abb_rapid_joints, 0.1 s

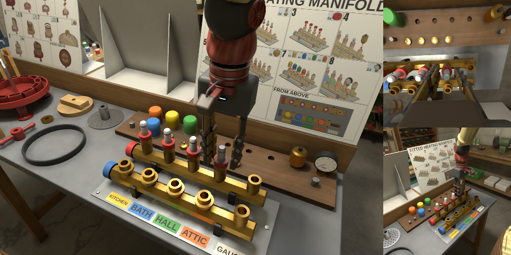R joints 36 15 39 93 0 33 -21, 459 -313 969, 0 0 -100, -27 -96 0, 40. Torso joints 325. Base. Camera 86 -332 1322, 78 17 -60, 21 -98 -2
MoveAbsJ [36.2,15.1,38.7,92.6,0.0,33.4,-20.7], vmax, fine, tool0;
g_MoveTo 40.2;
Set_torso [324.9];
Set_base [0.0,0.0,0.0];

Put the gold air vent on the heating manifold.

MoveAbsJ [36.2,14.6,38.4,92.9,0.0,34.0,-20.7], vmax, fine, tool0;
